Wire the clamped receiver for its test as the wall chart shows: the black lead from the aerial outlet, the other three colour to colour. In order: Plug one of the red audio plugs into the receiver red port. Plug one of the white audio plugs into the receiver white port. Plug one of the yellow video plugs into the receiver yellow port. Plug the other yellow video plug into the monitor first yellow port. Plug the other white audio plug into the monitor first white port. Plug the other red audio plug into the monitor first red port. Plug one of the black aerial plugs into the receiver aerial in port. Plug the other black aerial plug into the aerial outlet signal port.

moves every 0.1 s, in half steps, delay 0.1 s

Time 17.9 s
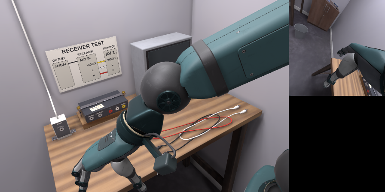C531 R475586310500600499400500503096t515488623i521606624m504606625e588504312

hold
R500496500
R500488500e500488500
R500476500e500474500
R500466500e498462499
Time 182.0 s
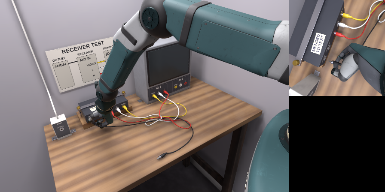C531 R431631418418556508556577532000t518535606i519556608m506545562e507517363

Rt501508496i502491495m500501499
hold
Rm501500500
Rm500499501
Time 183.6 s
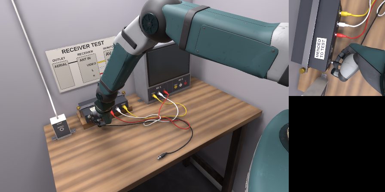C531 R429631422415549519552582523001t517535606i519556608m506545562e507519364

Rt503516492i504485490
Rt503518490i504483488
hold
hold
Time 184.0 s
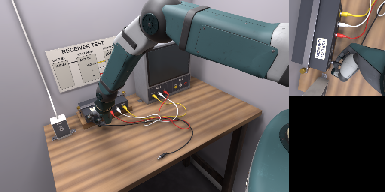C531 R429631422415549519552582523000t517535606i519556608m506545562e507519364

R494500506501504503500
R492498509501506507500
R491498511502508508500
R491496511502506508500
R491496511502504505500
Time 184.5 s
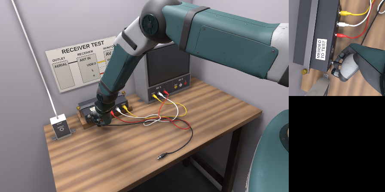C531 R429631423414546522550584521000t516535606i519556608m506545562e507520364

R491494511
R491496511
R490496513
hold
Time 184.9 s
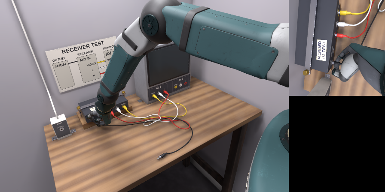C531 R429631423413544524549585521000t516535606i519556608m506545562e507520364

R491498511
Rt504518489i504482488
R492496509
hold
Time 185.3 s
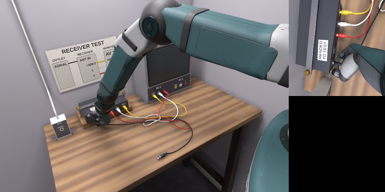C531 R428631424413544524549585521000t516535606i519556608m506545562e507521364

R491496511
hold
hold
R494496506
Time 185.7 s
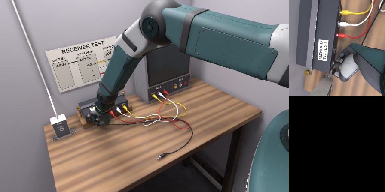C531 R428631424414544524549585521000t515536605i518556608m506545562e507521364

R497496501
R499498497
R501498494
hold
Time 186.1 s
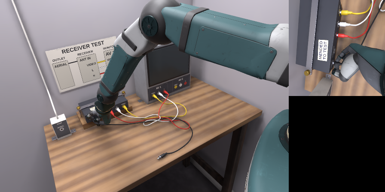C531 R428631424413544524548585521000t515536606i518556609m506545562e507520364

hold
hold
Rt504517490i504483488m500500501
Rt503508496i502493494m500499505
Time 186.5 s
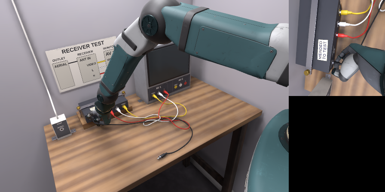C531 R428631424413544524548585521000t516536606i518556609m506545562e507520364

Rt501497500i499505498m500498508
Rt501493501i499509499m500500506
R503500499t500491503i498509500m500500506
Rt500494501m500500503
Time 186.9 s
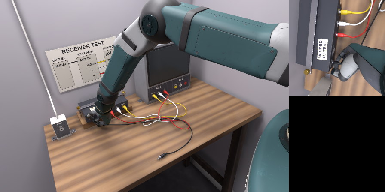C531 R428630423413544524548585521004t517533606i518561607m506543569e507520364

Ri500502500m500500503
Rt500500499m500501504
R503498499i500499500m500501505
R509496496
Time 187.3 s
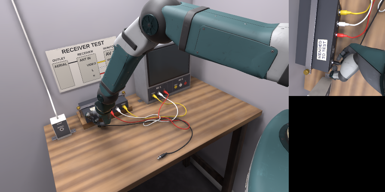C531 R428631423413544524548585521013t518528607i517566607m506543573e507520364

R520490489
R532480479m500500499
R547472469503496499500
R563462462508488498500m500500498
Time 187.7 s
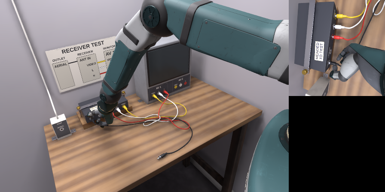C531 R432628421413544524548585521012t517528607i517566608m506544576e508515363

R584466458518474492500
R604478455533456487500
R617490456546442480500
R623498457553436475500
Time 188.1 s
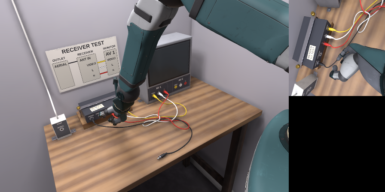C531 R450622412412546514547578542012t517528607i517565608m506544574e515500361

R625500458556436470500
R626500457558438466500
R621500456557442464500
R617500456556446463500
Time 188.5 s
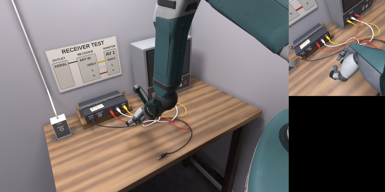C531 R477622402422562496529542586012t517528607i517565608m506544574e524493364

R595500462548458468500
R569502472534470476500
R538502485521482484500
R513502494
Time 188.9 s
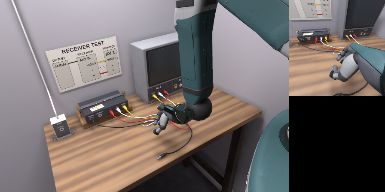C531 R499622394441580499505505600012t517528607i517565608m506544574e529492368

hold
hold
hold
R502506492t500498500i500502500
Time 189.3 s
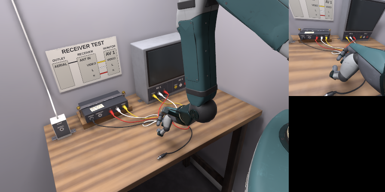C531 R500622393443582500501501600012t517528607i517565608m506544574e530493369

R504514481500498500500
R505526466500494500500
R506534453500492500500
R507538447500492500500
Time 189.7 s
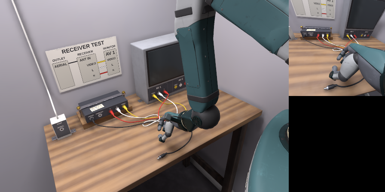C531 R502626387443582498499501600015t517526606i517567608m506544574e527496370

R506540448500492500500
R505544459500494500500
R502546471500496500500
R500542484
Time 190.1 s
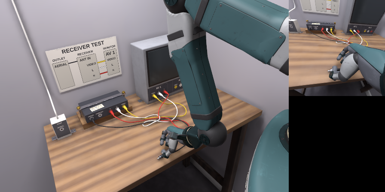C531 R503635378443582496494501600015t518526606i517567608m506544574e520508372

R498536495
R500524500
R500514500
hold
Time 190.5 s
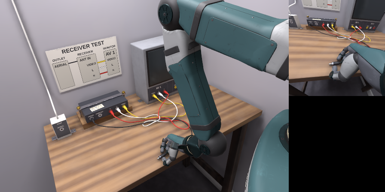C531 R503642376443582495493501600015t518526606i517567608m506544574e517517374

hold
R500502500498500499500
Rt499500500m500499500
hold
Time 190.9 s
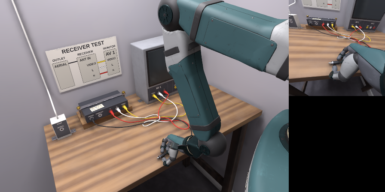C531 R503642376443582495493501600015t518526606i518567607m506544574e517518374

Ri499500501
hold
Ri499501501
hold
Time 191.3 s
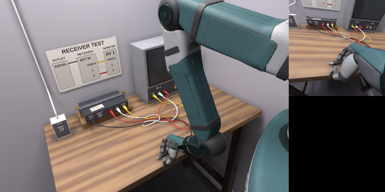C531 R503642377443582495493501600014t517526606i517567608m506543574e517517374

Rt500503500i500497501
Rt501505500i501495500
hold
Ri500495500
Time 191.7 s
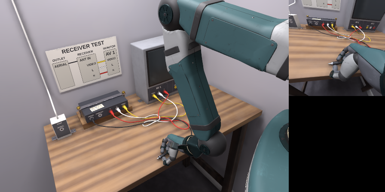C531 R503642377443582495493501600009t517529606i518564608m506543574e517517374

Rt500502500i500495500
Ri500495500
Rt500502500i501495500
Rt500503500i500501500
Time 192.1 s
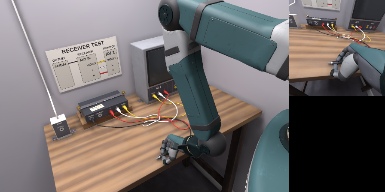C531 R503642377443582495493501600004t518532607i518559608m506543574e517517374

Rt500501500i500500501
Rt500501499i500498499m500501499
Rt500502498i501496498m500500497
Rt500503498m500500497
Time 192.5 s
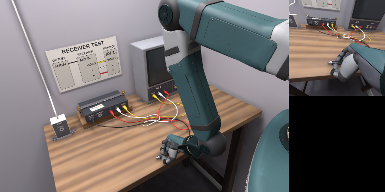C531 R503642376443582495493501600003t518533606i519558608m506543574e517517374

Rt500502499i500497499m500500497
Rt500501500i500498500m500500497
Rm500500497
hold
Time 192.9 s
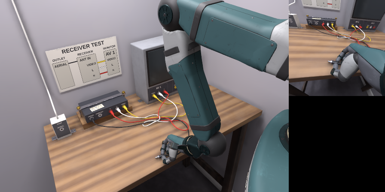C531 R503642376443582495493502600002t518534606i519557607m506543570e517518374

Rt500504498i501496498
Rt500507497i501493497m500501498
R500498500t500508496i501493496m500500497
R500492500t500509496i501492497m500500497
R500478500m500500497
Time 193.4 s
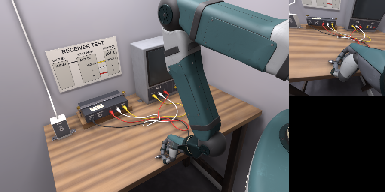C531 R503642376444582495493502600001t518534606i519556607m506544567e517517374

R500460500m500501498
R490450501496502502500i502492496m500501498
R477446503493504505500
R452460507486506508500
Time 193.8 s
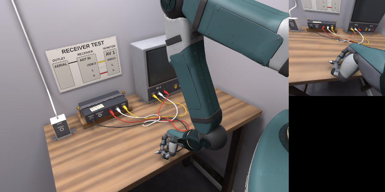C531 R502635376443582494494503600001t518534606i519556608m506545563e519509371

R426478509478508510500
R410492509472512512500
R405496510470516513500t501511494i500490494
R404498512468518512500t501513493i501489493
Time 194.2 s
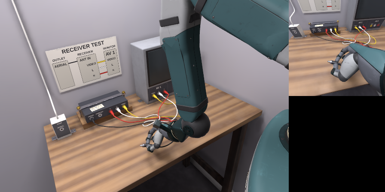C531 R488629378436576486499517598001t518534607i520556608m506545563e518498363

R402498511469520510500t502514492i503487492
R403498509470520508500t502516491i503486491
R403498509470522508500t502518489i504484489
R405498510471524507500i504483488
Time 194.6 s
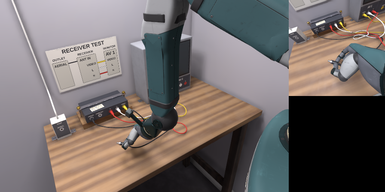C531 R466628380428566479511540591000t518535606i519556608m506545563e513497356

R403500509472524505500
R403500509472524505500t502518489
R403498509473526503500
R405498510473528503500
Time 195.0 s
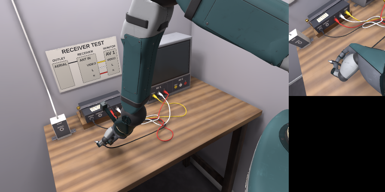C531 R445628382421558480524559577000t518535606i519556608m506545563e508500352

R403498509474530501500
R401498508474530501500
R404498507475530500500
R409498510478530499500
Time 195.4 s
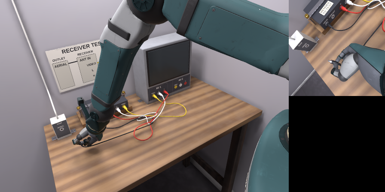C531 R426628384417554485536572559000t518535606i519556608m506545563e502507349

R416496514479530500500
R441496524484526500500t502519488i504482488
R469498535491518500500
R491502543497512501500t501516491i503485491
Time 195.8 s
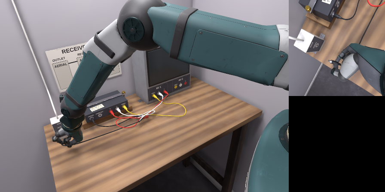C531 R406627388415553496548580535000t518535606i519556608m506545563e497519348

R503504548499510502500t501513493i503488493m500501499
R502508545t501509495i502491495
R497516537500504500500
R491514527500504500500
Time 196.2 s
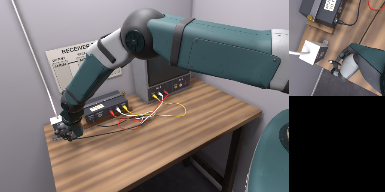C531 R405628397415553502551581530001t518535606i519556608m506546562e497525352

R492510518
R497506510
hold
hold
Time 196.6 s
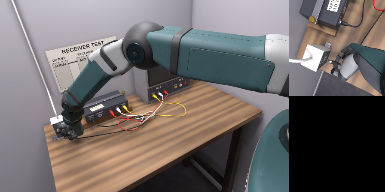C531 R403631401415553503551581529001t518535606i520556608m506546562e497530353

hold
R498500503496512507500
R496500507493524512500
R494500506492520509500
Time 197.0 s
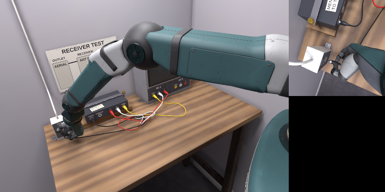C531 R403631402414550508550583525001t518535606i520556608m506546562e497530353

R494500506495512504500
R496500507
R498500508
R496498507
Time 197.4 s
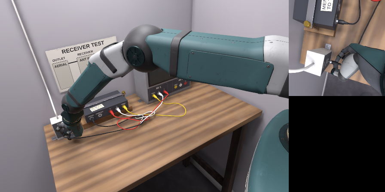C531 R402631404413548513549585519001t518535606i520556608m506546562e497532353

R496498507
Rt501512494i501489493m500499501
Rt501513493i501487492
Rt502515492i502485491
